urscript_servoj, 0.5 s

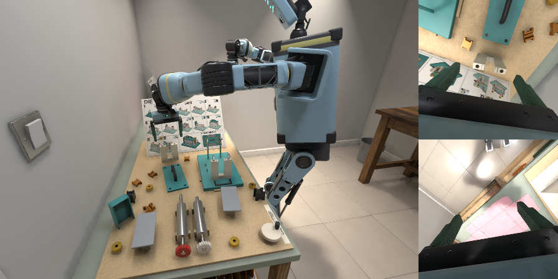R joints 105 47 -79 117 -79 102 -109, 383 -202 1144, 0 0 -100, 0 100 0, 110. L joints 104 51 -108 79 96 -77 -22, 524 387 985, 0 0 -100, 74 67 -1, 108. Torso joints 509. Base. Camera 39 1080 1359, 34 -83 -43, -93 -36 -3
servoj([1.8397, 0.8211, -1.3708, 2.0397, -1.3834, 1.7826, -1.8960]) # right
rq_move(0) # right
servoj([1.8214, 0.8962, -1.8838, 1.3741, 1.6773, -1.3388, -0.3828]) # left
rq_move(5) # left
set_torso([0.509])
set_base([0.000, 0.000, 0.0000])

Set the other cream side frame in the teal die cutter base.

servoj([1.8087, 0.8676, -1.8764, 1.3290, 1.6784, -1.3341, -0.3893]) # left
